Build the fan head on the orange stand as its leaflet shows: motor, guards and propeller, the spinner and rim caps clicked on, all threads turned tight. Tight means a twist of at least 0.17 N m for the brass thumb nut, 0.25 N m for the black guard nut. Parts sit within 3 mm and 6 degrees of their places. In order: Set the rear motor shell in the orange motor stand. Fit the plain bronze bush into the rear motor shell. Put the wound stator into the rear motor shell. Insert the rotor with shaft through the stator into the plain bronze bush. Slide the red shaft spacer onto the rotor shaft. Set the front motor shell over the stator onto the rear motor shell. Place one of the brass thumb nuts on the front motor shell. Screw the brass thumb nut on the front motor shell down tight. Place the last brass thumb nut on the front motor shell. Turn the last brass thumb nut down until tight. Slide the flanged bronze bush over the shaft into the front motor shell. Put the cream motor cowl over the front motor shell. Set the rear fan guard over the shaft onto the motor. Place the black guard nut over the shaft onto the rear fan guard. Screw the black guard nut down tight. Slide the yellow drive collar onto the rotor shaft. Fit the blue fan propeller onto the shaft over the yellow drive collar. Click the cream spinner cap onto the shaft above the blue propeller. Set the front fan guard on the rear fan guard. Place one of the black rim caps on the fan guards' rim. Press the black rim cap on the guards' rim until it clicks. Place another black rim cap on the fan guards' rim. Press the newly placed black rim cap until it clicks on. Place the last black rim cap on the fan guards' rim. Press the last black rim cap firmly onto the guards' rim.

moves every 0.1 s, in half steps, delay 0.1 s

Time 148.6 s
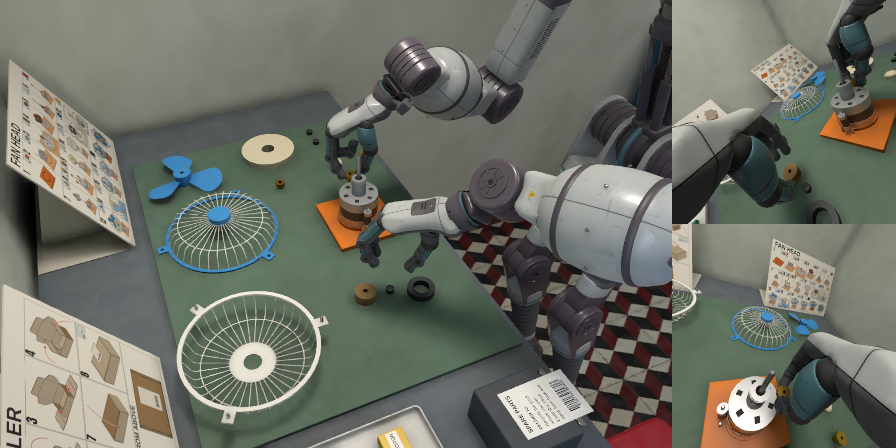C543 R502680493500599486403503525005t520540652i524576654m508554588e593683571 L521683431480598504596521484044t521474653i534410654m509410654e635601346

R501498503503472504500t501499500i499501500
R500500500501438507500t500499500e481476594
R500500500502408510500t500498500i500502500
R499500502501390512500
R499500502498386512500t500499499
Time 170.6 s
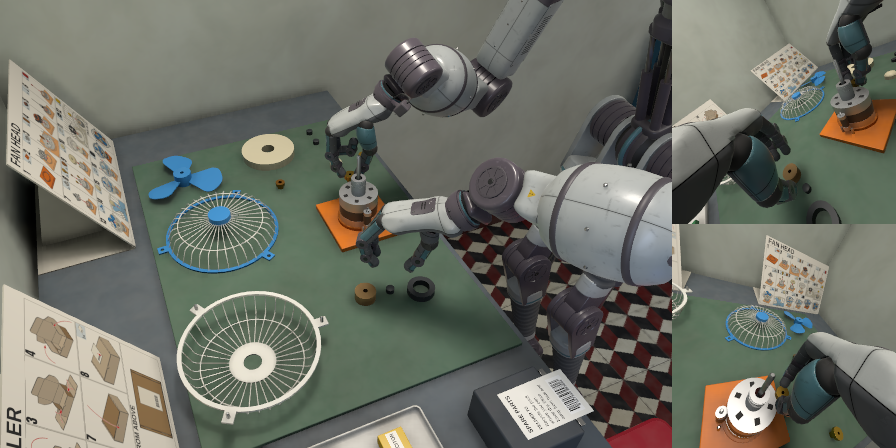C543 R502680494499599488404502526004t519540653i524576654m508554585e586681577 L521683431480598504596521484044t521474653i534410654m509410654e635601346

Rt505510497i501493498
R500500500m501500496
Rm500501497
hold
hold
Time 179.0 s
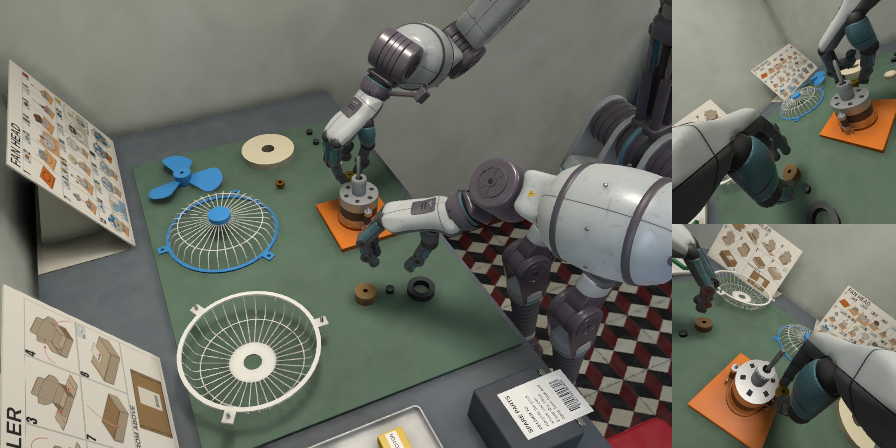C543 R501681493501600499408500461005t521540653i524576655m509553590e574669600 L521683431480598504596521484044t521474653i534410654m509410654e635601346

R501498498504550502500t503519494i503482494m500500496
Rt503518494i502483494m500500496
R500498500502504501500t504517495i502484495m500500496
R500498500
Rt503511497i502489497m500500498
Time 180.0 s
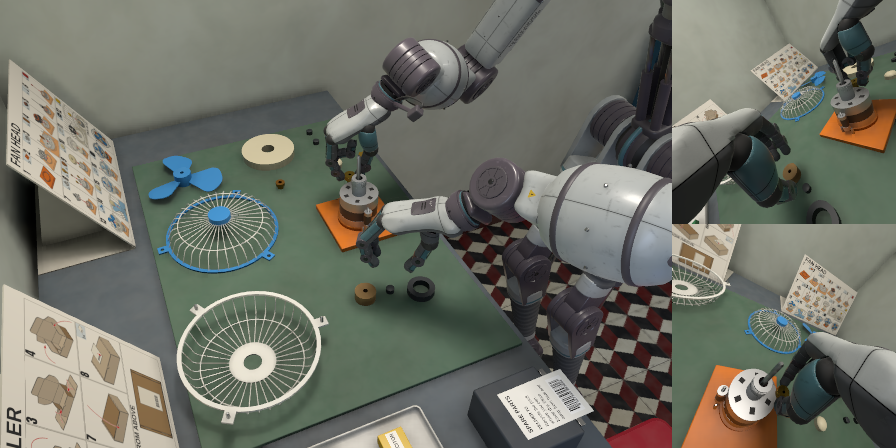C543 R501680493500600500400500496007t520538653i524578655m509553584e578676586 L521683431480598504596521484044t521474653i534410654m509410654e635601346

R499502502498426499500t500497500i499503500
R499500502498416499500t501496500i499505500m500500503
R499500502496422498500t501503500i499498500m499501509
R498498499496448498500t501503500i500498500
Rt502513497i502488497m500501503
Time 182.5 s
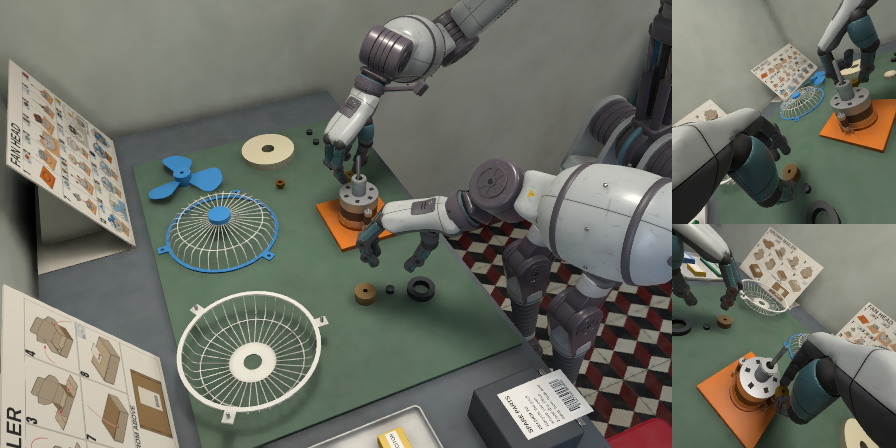C543 R501680493500600500421500439005t521540653i524577654m509554588e570663607 L521683431480598504596521484044t521474653i534410654m509410654e635601346

R501498498502586501500m500500496
R501498498502580501500t502517495i502485495m500500498
R500498500504554502500t500505499i501496499m500500501
Rt501500500i501500500m500500503
R500498500502494501500t501499500i501500500
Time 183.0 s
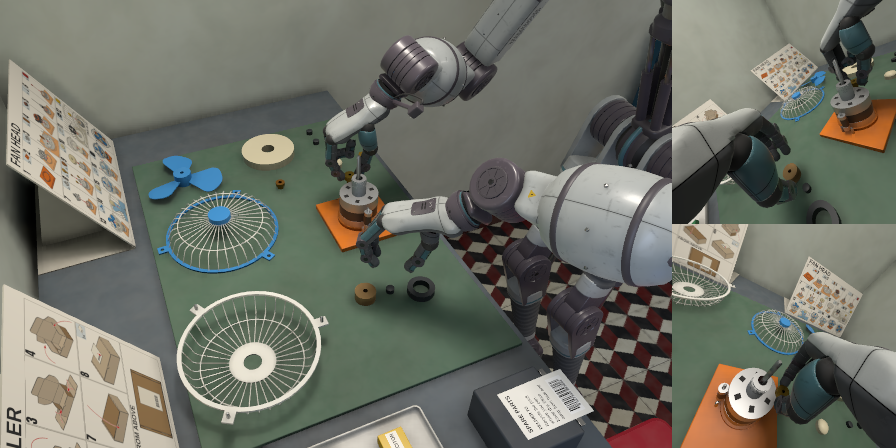C543 R501680493500600498400500496006t520539653i524577654m509554585e579676587 L521683431480598504596521484044t521474653i534410654m509410654e635601346

R500500500502470501500i501500500e486482540
R500500500500444500500t500500499i500501500
R498500499500426500500t500498500i500502500
R497500501498418499500t500498500
R499500502498422499500t500501501i498501501m500500506
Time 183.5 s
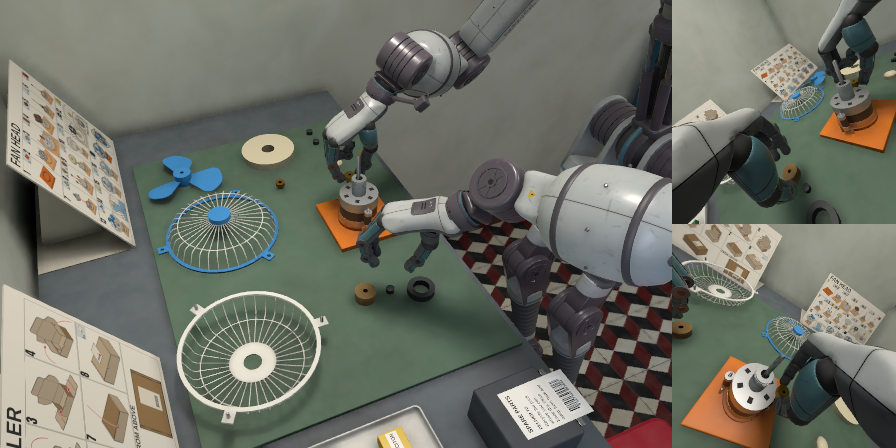C543 R501680493500600501406500465009t521537653i525579654m509554587e574670598 L521683431480598504596521484044t521474653i534410654m509410654e635601346

R499498502496446498500t500504500i498498500
Rt500505500i499497500
R500500500496506498500t500501500
R501500498498530499500t501510497i502491497m500500498
R500500500500556500500t502520493i503482494m500499496
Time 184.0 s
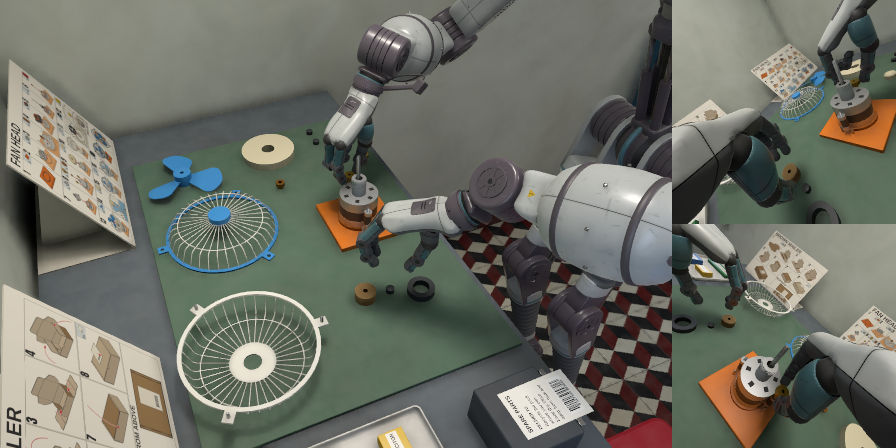C543 R501680493500600500425500434008t521538654i523579655m509554593e569662609 L521683431480598504596521484044t521474653i534410654m509410654e635601346

R500500500500576500500t503526491i504476492
R500498500502586501500m500500496
R501498498502580501500t503517495i502484495m500500498e522546403
R500498500504554502500t502505499i500496499m500500501
R500498500504522502500t503499500i500501500
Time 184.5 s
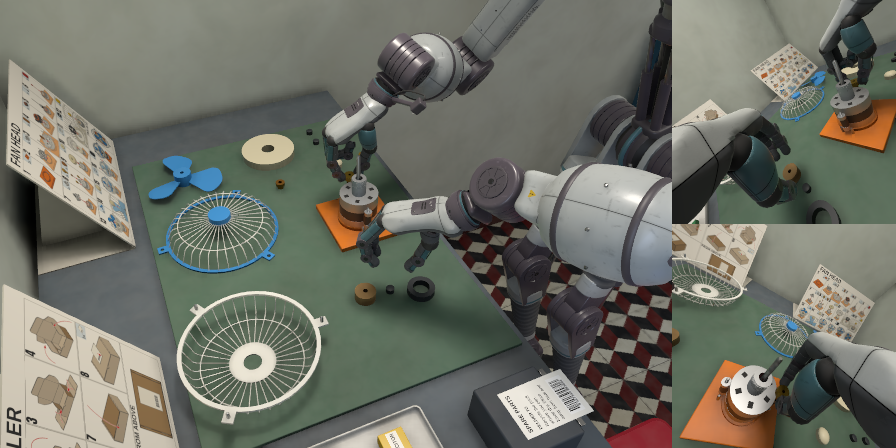C543 R501681493501600498401500489004t518540652i524576654m509554588e577674590 L521683431480598504596521484044t521474653i534410654m509410654e635601346

R500498500504492502500t503499500i500502500m500500502
R500498500502470501500i500502500
R499500502500446500500t501499500
R499500502498426499500t500498500i500502500
R499500502498416499500
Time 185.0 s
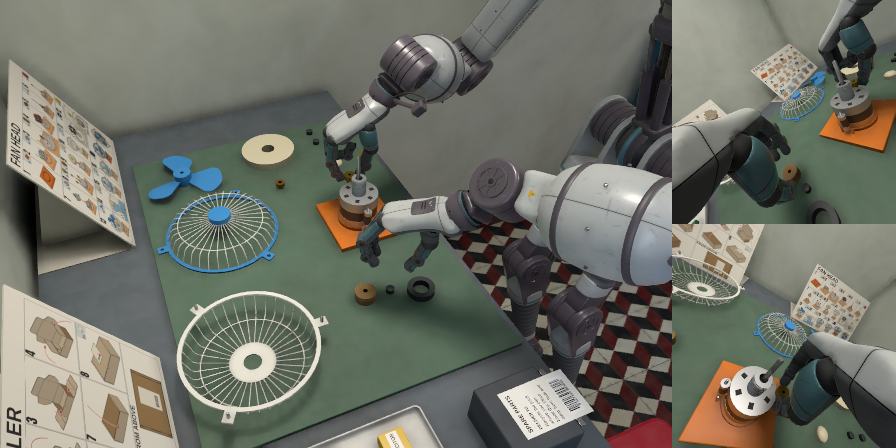C543 R501680493500600500402500479008t521537653i524579654m509554590e576672593 L521683431480598504596521484044t521474653i534410654m509410654e635601346

R499500502498422499500t501501500i499500500m500501503
R498498499496446498500t502511498i501490498m500501501
Rt503521494i503481494m500500497
R501500498496506498500t500498501i499502501m500500501
R501500498498530499500t500507498i500495499m500500501
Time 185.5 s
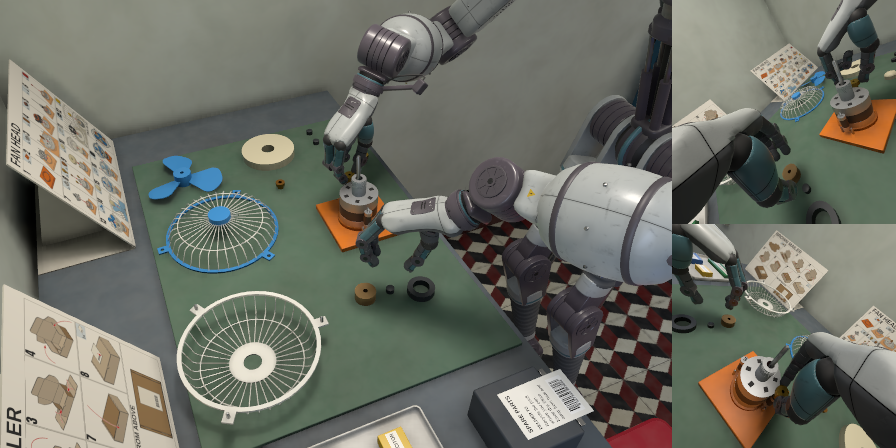C543 R501680493500600500426500432005t521540653i524577654m509554590e568661609 L521683431480598504596521484044t521474653i534410654m509410654e635601346

R503500499500556500500t502517495i502486496m500500498
R500500500500576500500t504525492i504478492
R500500500502586501500t504523492m500500496
R500498500502580501500t504524492i503477492m500500496
R501498498504550502500m500500496e509526437
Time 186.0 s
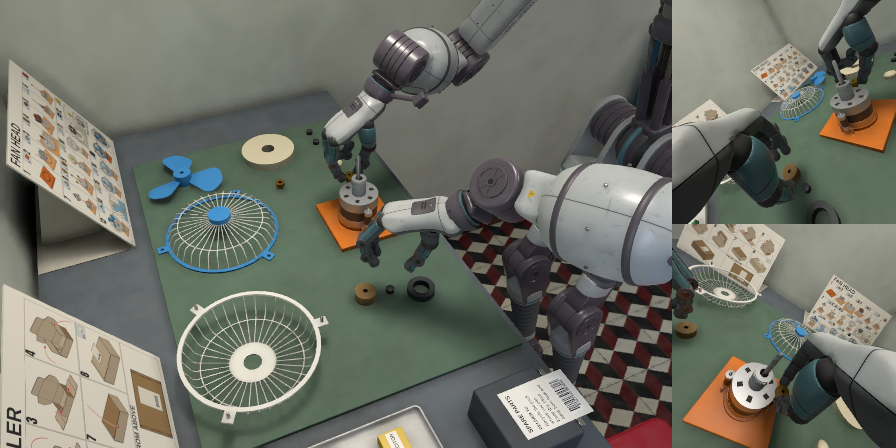C543 R501680493501600498403500475004t520541652i525576654m509554588e576672595 L521683431480598504596521484044t521474653i534410654m509410654e635601346

R500498500504520502500t505524492m500500496
Rm500500496
hold
Rt504523492i504478492m500501497
Rt504522493i504480493
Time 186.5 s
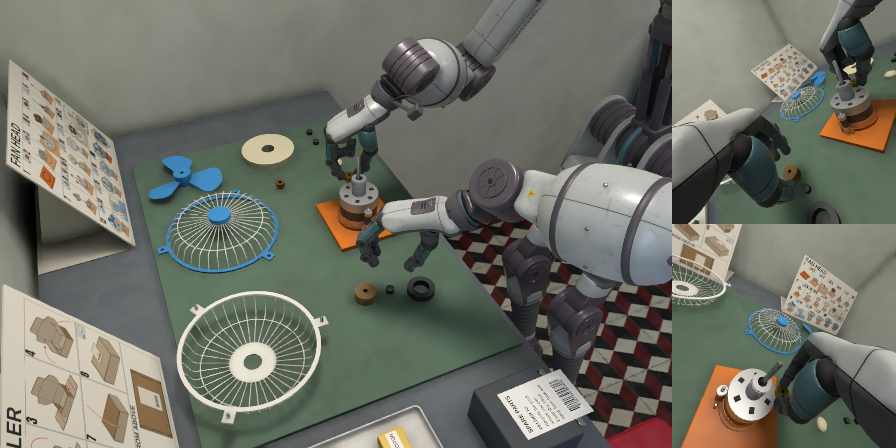C543 R501680493500600499400500497004t521540653i524576654m509554582e577675587 L521683431480598504596521484044t521474653i534410654m509410654e635601346

R500500500500502500500t502511497i502490497m500500499
R500500500500504500500t500499500i499500500m500499502
R498500499500496500500i499500500m500499502
R498500499500482500500i499500500
R500500500500458500500t501500500i500501500
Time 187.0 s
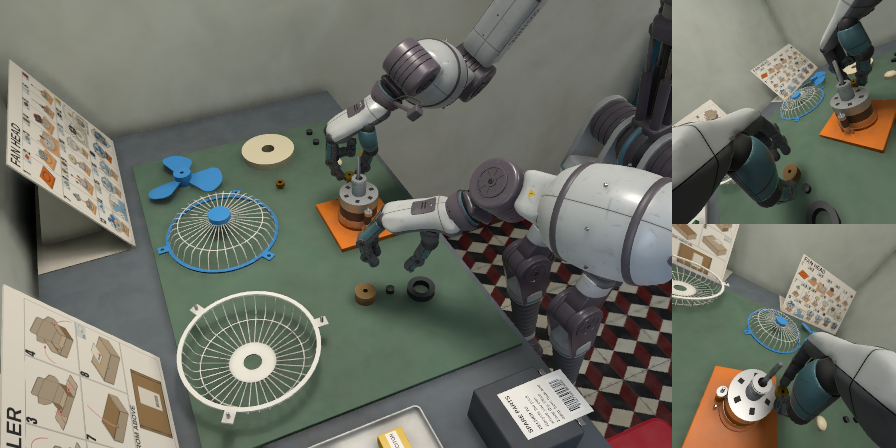C543 R501680493499600499400499498007t521538653i524578655m509554581e577675587 L521683431480598504596521484044t521474653i534410654m509410654e635601346

R500500500500434500500t501499500
R499500502498420499500t500497500i499504500
R499500502498416499500t500498500i500501500m500500503
R499500502496434498500t500510498i501490498m500500509
R500500500496462498500t502520494i503480494m500500505
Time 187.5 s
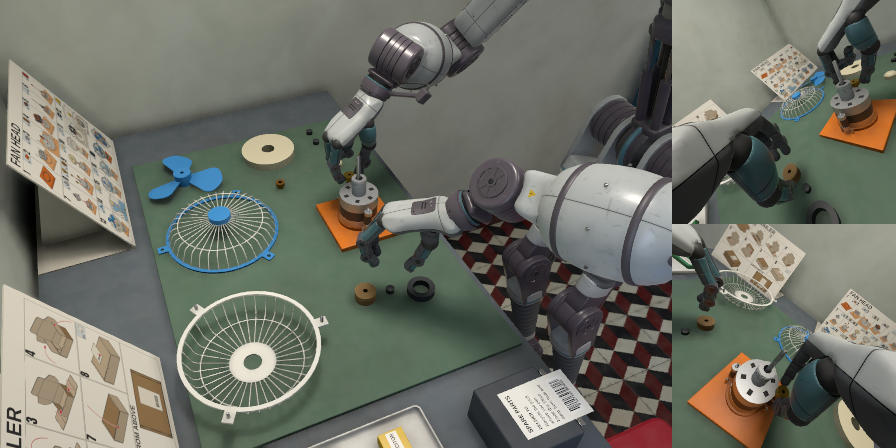C543 R501680493499600501416500445011t521536653i523581655m509554582e570665605 L521683431479598504596521484044t521474653i534410654m509410654e635601346

R500500500496492498500t503526491i504475491m500501499
R500500500498516499500t503524492m500500496
R501500498498542499500i504478492m500500496
R501500498500566500500m500500496
R500500500500582500500
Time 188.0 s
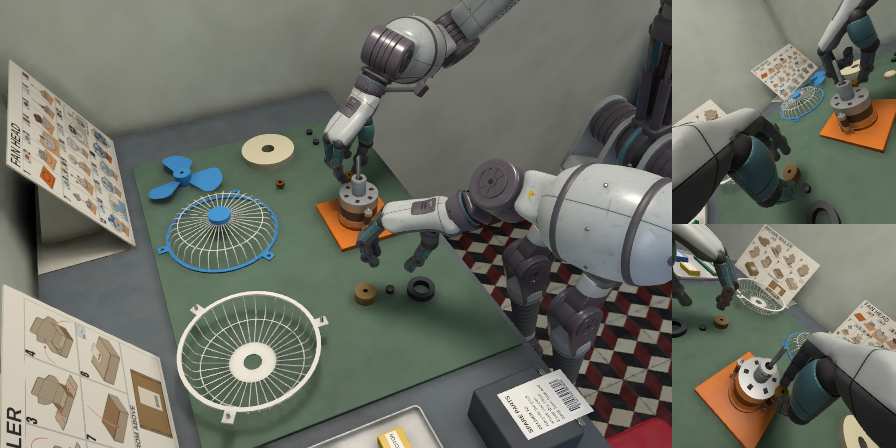C543 R501680493500600499418500443005t521540652i524576654m509554584e570664606 L521683431480598504596521484044t521474653i534410654m509410654e635601346

R501500498502588501500t503522493i503479493e528554397
R501498498502570501500t501511497i501490497
R501498498504538502500t501500500i499500500m500500502
R500500500504506500500t501499500i501500500
R500500500502482501500t501499500i501500500
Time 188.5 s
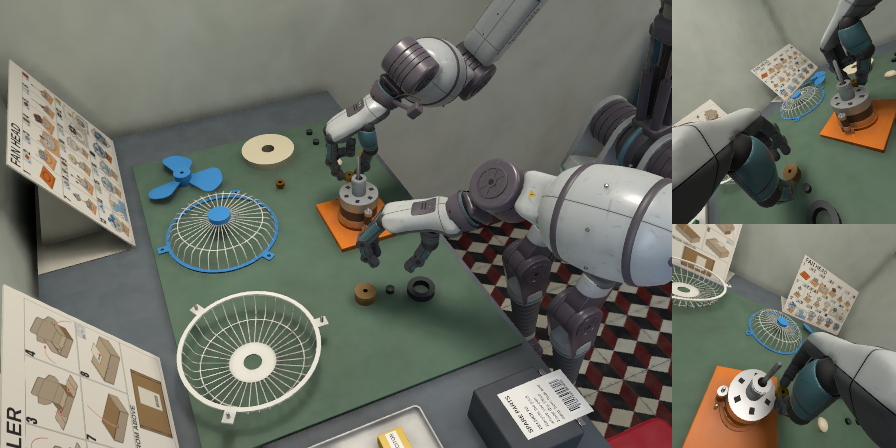C543 R501680493500600498400500498006t520539653i524577654m509555582e578675587 L521683431480598504596521484044t521474653i534410654m509410654e635601346

R500500500502458501500i501500500
R500500500500434500500t500499500i499501500
R499500502498420499500t500497500i499502499
R499500502498416499500t501498501i499501500m500500503
R499500502498432499500t500503500i499501500m499500510
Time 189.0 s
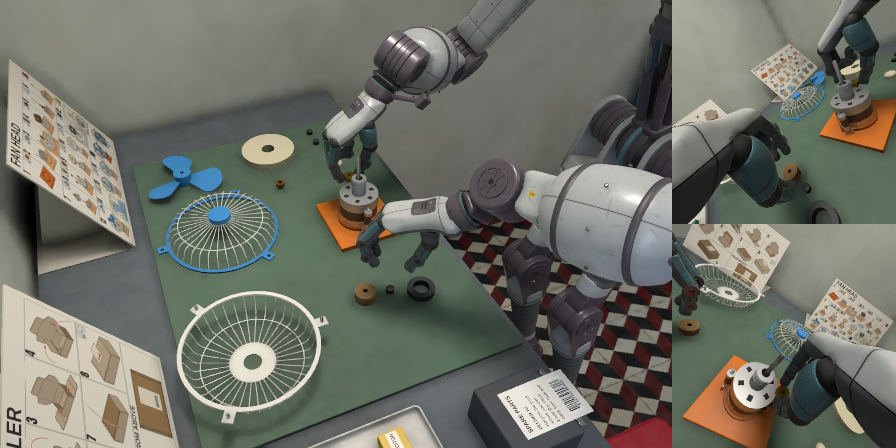C543 R501680493499600501409500458010t521537653i524579655m509555583e573668601 L521683431479598504596521484044t521474653i534410654m509410654e635601346

R500498500496462498500i499502500
R500500500496494498500t500501500i500499500
R501500498496518498500t501510498i501490498m500500499
R501500498498542499500t502519494i503480494m500499496
R500500500500566500500t503525491i504477492
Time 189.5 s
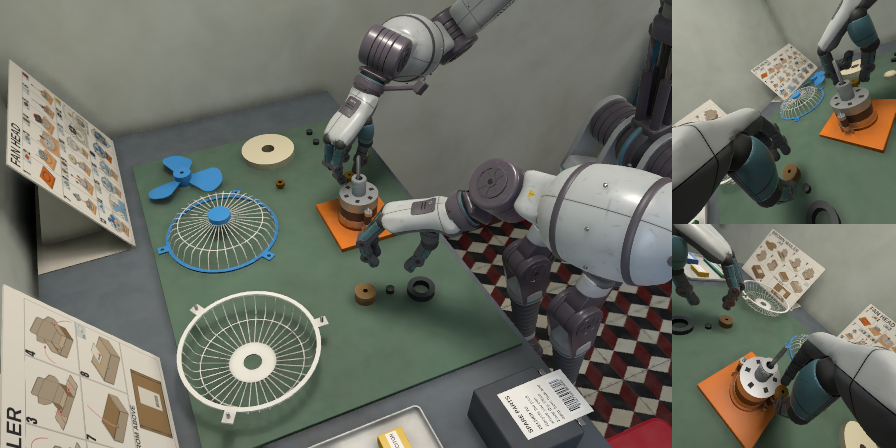C543 R501680493500600500423500436008t521538653i523579654m508554592e569662609 L521683431480598504596521484044t521474653i534410654m509410654e635601346

R500500500502582501500m500500496
R501498498502586501500t503523493m500500497e528556397
R501498498502568501500t501511497i501490497m500500499
R498498499504538502500t500499500i499500500m500500502
R498498499504506502500
